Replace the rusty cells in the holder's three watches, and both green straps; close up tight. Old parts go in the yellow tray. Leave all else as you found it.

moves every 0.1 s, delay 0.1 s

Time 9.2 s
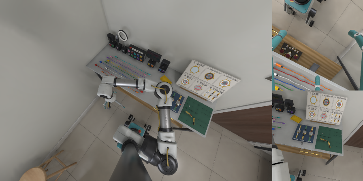C569 R451701298500600500413500549175t500404700i583548700m417548700e540627298

hold
hold
hold
hold
hold
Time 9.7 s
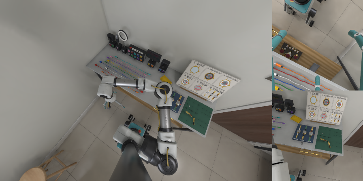C569 R451701298500600500413500549175t500404700i583548700m417548700e540627298

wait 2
R518502502500524500500t500504500i496498500m504498500
R536504505500547500500t500510500i492495500m508495500
R551506508500566500500t500512500i490494500m510494500
R556507508500571500500t500511500i490495500m509495500
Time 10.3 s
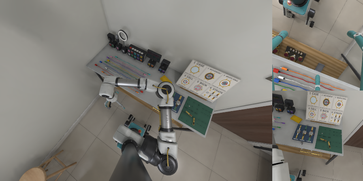C569 R460702300500600500439500580160t500414700i575543700m425543700e549626297

R555507508500573500500t500511500i490495500m510495500e553489488
R555508507500573500500t500511500i491495500m509495500e551487485
R554508508500573500500t500511500i491494500m509494500e551486482
R554508508500573500500t500511500i491494500m509494500
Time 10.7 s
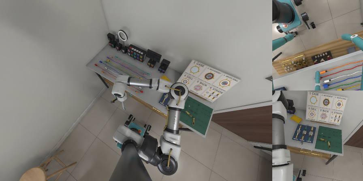C569 R476705303499600500509500600135t500427700i564537700m436537700e567622293

R554508509499573500500t500511500i490494500m510494500
R554507509499574499500t500511500i490495500m510495500
R554507509499574499500t500511500i490494500m510495500e542489475
R554507509500573499500t500511500i490494500m510494500e540487473
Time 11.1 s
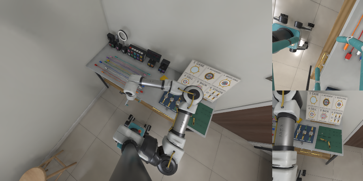C569 R497708306500600499586501550102t500443700i550529700m450529700e581618285

R554508509500573499500t500511500i490494500m510494500e540489472
R553508508500573500500t500512497i490494499m510494500e537491471
R553508509500573500500t500512487i490494489m510494490e535490470
R553508509500573499500t500512477i490494479m510494480e533493471
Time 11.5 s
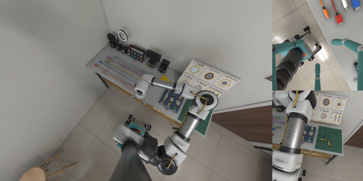C569 R515711309499600500595501469070t500460695i536521697m464521697e594614276

R553507509500573499500t500512473i490494471m510494470e529492471
R553508509500573499500t500511482i491495480m509495479e526493472
R553507509500573499500t500506494i495497493m506497492
R554507509500573499500t500504497i494497498m506497499
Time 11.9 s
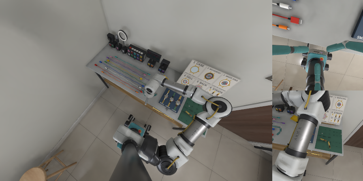C568 R531714312500600500549500413042t500473668i524514669m476514669e603612266

R554507509500573499500t500503499i497498498m503498498
R554508509500573499500t500502499i498499498m502499498e519495474
R553508509500573499500
R553507509500573499500
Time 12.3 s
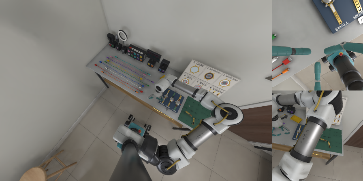C568 R549717315500600499467499406034t500477667i520512668m480512668e609610258

R553507509500573499500e520510479
R553507509501574499500e524521479
R554508509501574499500e524523479
R551507508500569499500e522527482
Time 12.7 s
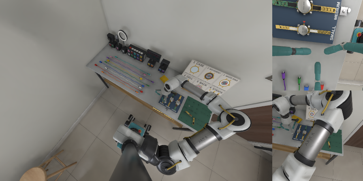C568 R567719319500600500407500463034t500477667i520512668m480512668e617615251

R536504506500550500500e516520486
R518502503
hold
hold
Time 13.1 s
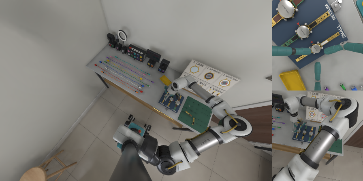C568 R578721321499600500401499516034t500477667i520512668m480512668e619619247

hold
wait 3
R498498499
hold
R498498499
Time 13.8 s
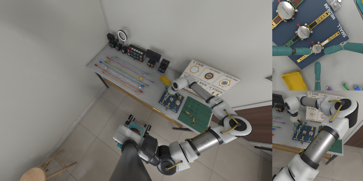C568 R578721321500600500401500516034t500477667i520512668m480512668e620619247

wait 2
R498506503500497500500
R499515505500494500500
R499523505500494499500
R499525503
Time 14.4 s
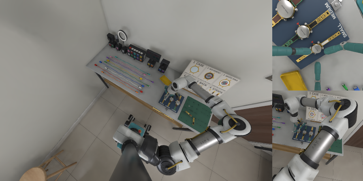C568 R578725322500600500401500511034t500477667i520512668m480512668e619621249

R499522501
R498518500500499500500
R499514499
R499510500
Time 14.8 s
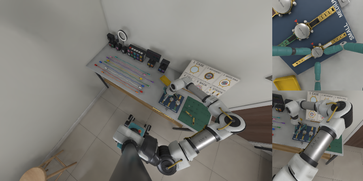C568 R578731322500600499400500510034t500477667i520512668m480512668e619625251

R499506499
hold
hold
hold
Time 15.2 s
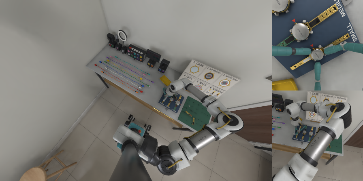C568 R578734322500600500400500509034t500477667i520512668m480512668e619626252

Rt500505500i496498500m504497500
R499499500
Rt500505500i496498500m505497500
Rt500501500i499500500m501500500
Rt500504497i496497497m505498497
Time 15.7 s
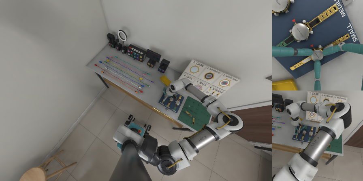C568 R578734322500600500400500510024t500482668i516510667m484509668e619626252

hold
Rt500504499i495497498m505497498
Rt500503499m505497498
Rt500504499i494497498m506497498
Ri493496496m507496496
Rt500505498
Rt500506497i492495495m508495495
R499500499500499500500
R499501499500493500500t500507497i490494495m510494495
R499503499500483500500t500508496i490494494m511494494
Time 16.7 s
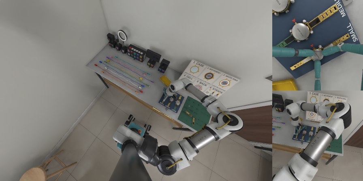C568 R578734322500600500400500508022t500484666i515509667m485509667e620626252

R499503499500467500500i489493494
R499503500500453500500t500509495m513494493
R498503500500441500500i489491494m515494493e503509499
R498502500500434500500t500510495i489490493m516494492
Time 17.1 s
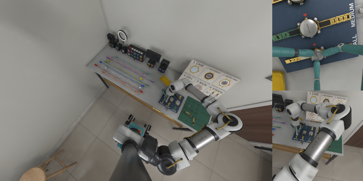C568 R578734323500600500411500454022t500484665i515510666m484508666e621628252

R498501500500429500500i487490492
R499499500500425500500t500511495i486490492m516493492
R499499500500423500500t500512494i484490491m516492491e503509498
R499499500500422499500
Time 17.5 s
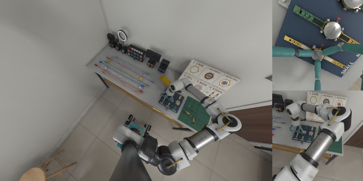C568 R578734322500600500465500406022t500484665i516509667m485509667e621631251

R499499500500422499500t500513493i483489490m517491490
R498499500500423500500i482489489
R498499500500423500500t500514492i481488488m518490489e503509498
R498499500500423500500
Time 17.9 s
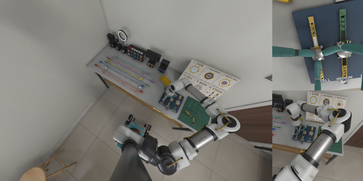C568 R578734323500600500551500414022t500484665i516509667m485509667e622633250

R498499500500422500500t500515492m519489489
R498499500499423500500e502508499
R498499500499423500500
R498499500500423500500e501504499
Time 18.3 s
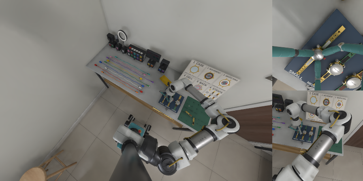C568 R578734322500600500599500485022t500485665i516510667m485509667e622635250

R498499500500423500500
R498499500500423500500t500513493i482488489m519490489
R498499500500423499500
R498499500500426500500t500510494i486491492m514492492e502506498
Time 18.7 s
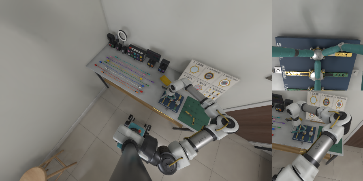C568 R578734323500600500574500568022t500484665i516510667m485509667e623637250

R497499500500447500500t500504498i495497498m505497498
R497499500500471500500t500499500i500500501m500500501
Ri501501500m499501500
R498500499t500498500i503501500m499502500
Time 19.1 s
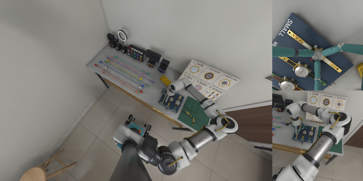C568 R578734323500600500535500594023t500484665i516510667m483509667e623638249

Rt500497500m498502500
hold
hold
R499499500500504500500t500499500
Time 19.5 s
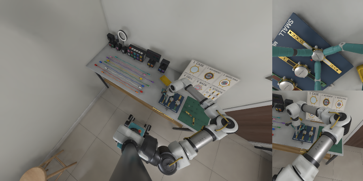C568 R578734322500600500535500594028t500481665i518511667m482511667e623638249

R499498500500525500500t500498501i501500500m499500500
R499498500500549500500
R499498500500567500500t500498501e499496501
R498499500500574500500t500499501
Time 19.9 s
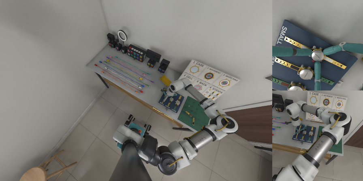C568 R578734322500600500571500570030t500479666i519511667m481511667e623637249

R498499499500576500500
R499499499500577500500
R499499499500577499500e499495500
R499499500500577499500
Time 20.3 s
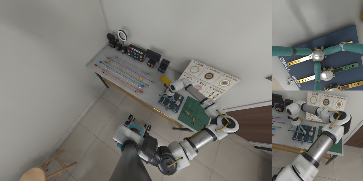C568 R578734322500600500598500479031t500478667i519511667m481511667e623636250

R499499500500577500500
R499499500501577500500e499494500
R499499499501577500500
R498499499500577500500
